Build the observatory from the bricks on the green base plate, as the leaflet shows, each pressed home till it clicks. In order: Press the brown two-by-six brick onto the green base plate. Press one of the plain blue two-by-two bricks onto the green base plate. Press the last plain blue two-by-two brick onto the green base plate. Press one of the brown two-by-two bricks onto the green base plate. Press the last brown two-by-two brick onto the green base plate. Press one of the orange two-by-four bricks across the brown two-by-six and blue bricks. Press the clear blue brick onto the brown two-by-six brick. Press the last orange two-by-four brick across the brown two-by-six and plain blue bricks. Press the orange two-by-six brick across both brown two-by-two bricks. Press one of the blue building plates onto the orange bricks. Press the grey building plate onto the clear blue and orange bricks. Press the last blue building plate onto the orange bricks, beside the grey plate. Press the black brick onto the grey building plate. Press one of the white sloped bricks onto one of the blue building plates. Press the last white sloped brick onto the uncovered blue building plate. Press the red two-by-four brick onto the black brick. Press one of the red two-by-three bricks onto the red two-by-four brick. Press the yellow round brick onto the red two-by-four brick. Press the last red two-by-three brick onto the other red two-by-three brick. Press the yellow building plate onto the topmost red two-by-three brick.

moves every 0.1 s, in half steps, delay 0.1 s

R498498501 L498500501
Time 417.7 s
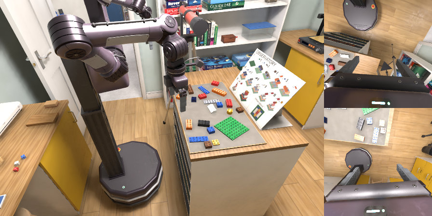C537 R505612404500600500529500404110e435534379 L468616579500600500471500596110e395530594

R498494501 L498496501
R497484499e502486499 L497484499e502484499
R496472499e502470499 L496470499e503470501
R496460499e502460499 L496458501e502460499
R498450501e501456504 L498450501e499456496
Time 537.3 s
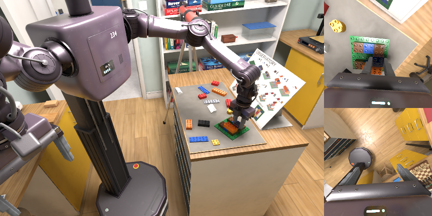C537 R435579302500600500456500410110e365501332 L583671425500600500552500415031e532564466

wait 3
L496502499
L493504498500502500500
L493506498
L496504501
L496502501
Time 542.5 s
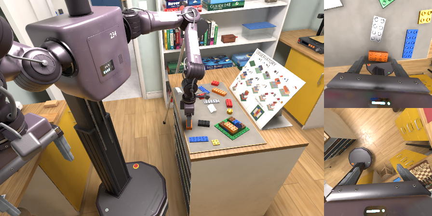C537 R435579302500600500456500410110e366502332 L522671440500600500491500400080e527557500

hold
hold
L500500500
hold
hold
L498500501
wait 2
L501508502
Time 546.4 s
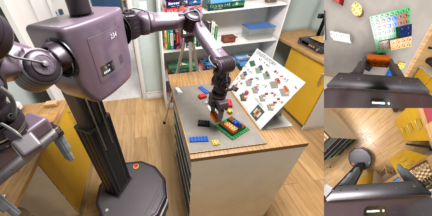C537 R435579302500600500456500410110e366502332 L563664436500600501530501405063e531557491

L606496488499472498500e513510430
L600500490499474498500e513518420
L582508492499478498500e506524422
L559516495499484498500
L529524499499490498500
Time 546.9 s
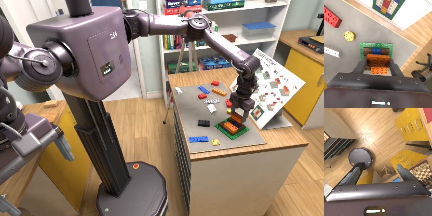C537 R435579302500600500456500410110e365502332 L587666433499600500550500414063e533562471

L508526504
L497520505
L497510503
hold
hold
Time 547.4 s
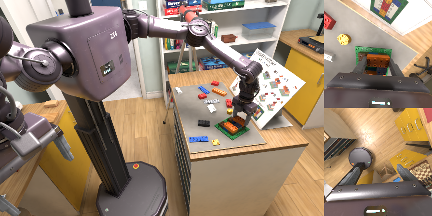C537 R435579302500600500456500410110e365502332 L588671433500600500552500415063e532565468

hold
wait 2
L497498503
hold
hold
L494502500
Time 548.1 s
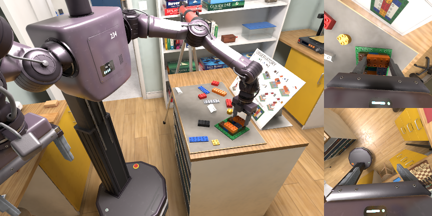C537 R435579302500600500456500410110e365502332 L588671433500600500552500415063e532565468

L491506499
L492506501
hold
L496502501
hold
L498500501
hold
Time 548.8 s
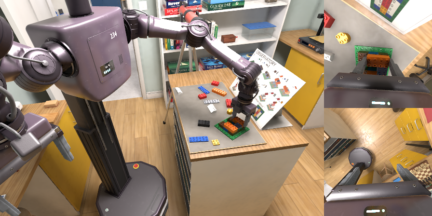C537 R435579302500600500456500410110e365502332 L587672432500600500552500415063e532566468

L499500503
L497500505
hold
L497502503
L497508503
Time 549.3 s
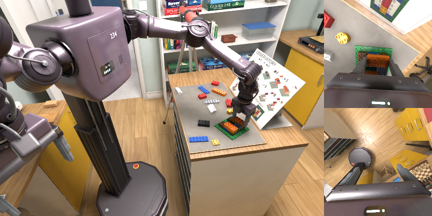C537 R435579302500600500456500410110e365502332 L587672432500600500552499415063e532566469

L497516503
L497522503
L497524503
L497524503
L497520503501500502500
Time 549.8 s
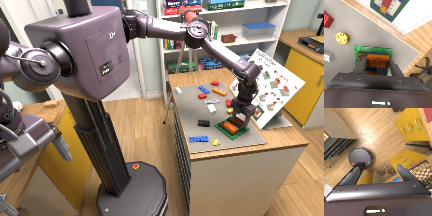C537 R434579302500600500456500410110e366502332 L587673432501600500552499415063e532567467

hold
L497520503
L497518503
L499510503
L499500503500500500510
hold
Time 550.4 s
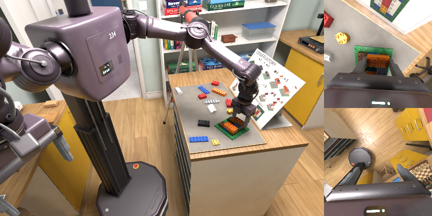C537 R435579302500600500456500410110e366502332 L587673432500600500552500415063e532567467

L498498501
hold
hold
hold
L497496503
L497480503
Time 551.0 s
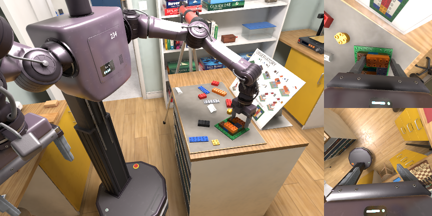C537 R435579302500600500456500410110e365502332 L587673432500600500552500415073e532566468

L498466507500500500537
L497466530500498500500
L494474557500496500500
L494486584500494500500
L494498601500494500500
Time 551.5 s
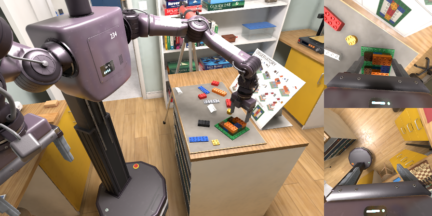C537 R435579302500600500456500410110e365502332 L587666440500600500554500416096e532561481

L492504608500492500500
L492506608500492500500
L492508608500494500500
L491508606500494500500
L491508606500492500500e482494546
